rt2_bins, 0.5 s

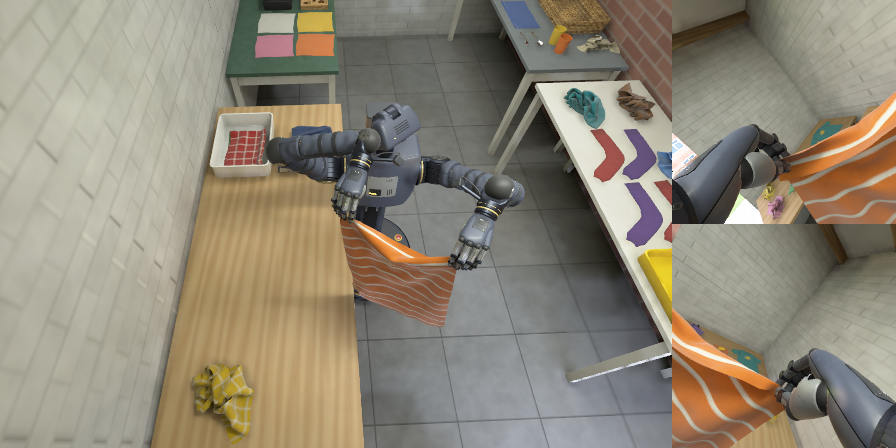R 468 -145 549, 47 -17 -87, 81 -31 50, 0, tips 18 48 121, 22 62 126, 4 59 126, -13 53 122, -28 54 109. L 611 135 549, 42 -26 -87, -74 45 -50, 0, tips 15 -53 123, 21 -68 125, 4 -66 125, -12 -60 121, -27 -65 109. Base. Camera 1043 -177 1423, -53 -1 -85, 0 100 -1

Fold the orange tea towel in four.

0 128 127 128 128 128 128 255 128 128 128 128 128 128 128 128 128 128 128 128 128 128 128 128 127 128 128 128 128 255 128 128 128 128 128 128 128 128 128 128 128 128 128 128 128 118 129 71
